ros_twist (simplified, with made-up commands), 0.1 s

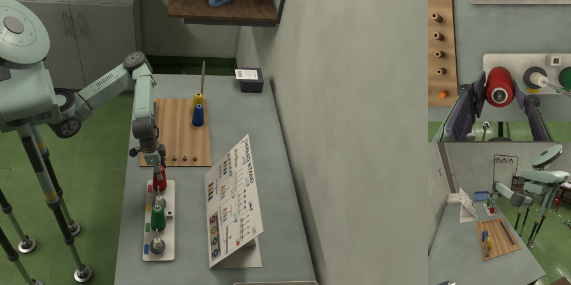R 521 -292 931, 19 -7 -98, -36 -93 0, 44. Base. Camera 230 -1210 2187, 33 58 -74, 91 -41 8

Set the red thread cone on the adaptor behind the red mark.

twist: {linear: {x: 0.000, y: 0.000, z: 0.000}, angular: {x: 0.00, y: 0.00, z: 0.00}}
gripper: {position: 0.056}
cmd_vel: {linear: {x: 0.000, y: 0.000}, angular: {z: 0.00}}
